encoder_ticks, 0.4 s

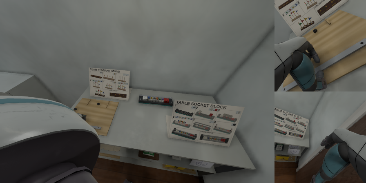R joints -56 51 129 138 117 -101 15, 151 -499 588, 0 0 -100, 100 0 0, 119, tips 21 -14 152, 30 130 154, 6 130 154. L joints -47 17 46 125 44 -46 3, 154 611 14, 1 2 -100, -90 -43 -2, 15, tips 24 -33 133, 26 -83 136, 8 -54 93. Torso joints 548. Base. Head 34 44. Camera 123 46 731, 59 40 -70, 56 -83 0
1408,2630,3520,3621,3381,902,2221,119,21,-14,152,30,130,154,6,130,154,1511,2239,2577,3471,2552,1530,2079,15,24,-33,133,26,-83,136,8,-54,93,548,0,0,2048,2438,2551

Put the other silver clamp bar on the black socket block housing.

1407,2631,3521,3621,3381,902,2222,119,21,-14,152,30,130,154,6,130,155,1516,2237,2568,3461,2547,1538,2074,16,24,-33,133,25,-84,135,8,-55,93,548,0,0,2048,2437,2551
